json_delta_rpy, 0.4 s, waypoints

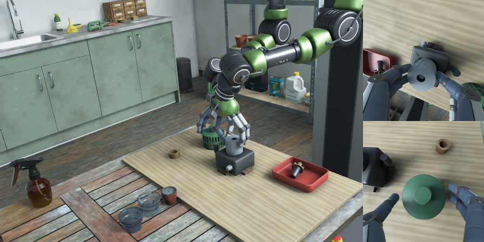R 540 -160 819, 51 7 -86, 13 -99 0, 99, tips 0 -59 145, 12 57 147, -12 57 146. L 606 -8 863, -3 23 -97, 14 -96 -23, 44, tips 0 30 144, 12 -30 146, -12 -30 147. Camera 1341 674 1381, -57 -72 -40, -75 65 -10

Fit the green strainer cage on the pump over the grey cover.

{"right": {"position": {"x": 0.0, "y": 0.3, "z": 0.0}, "thumb": {"thumb_x": 0.0, "thumb_y": -0.3, "thumb_z": 0.0}, "index": {"index_x": 0.0, "index_y": -0.4, "index_z": 0.1}, "middle": {"middle_x": 0.0, "middle_y": -0.4, "middle_z": 0.0}}, "left": {"position": {"x": -1.6, "y": 0.8, "z": -0.1}, "rotation": {"roll": -0.3, "pitch": 0.3, "yaw": -56.6}, "grip": 0.23, "thumb": {"thumb_x": 0.0, "thumb_y": -30.1, "thumb_z": -11.6}, "index": {"index_x": 0.0, "index_y": 24.1, "index_z": -7.4}, "middle": {"middle_x": 0.0, "middle_y": 25.7, "middle_z": -7.9}}}
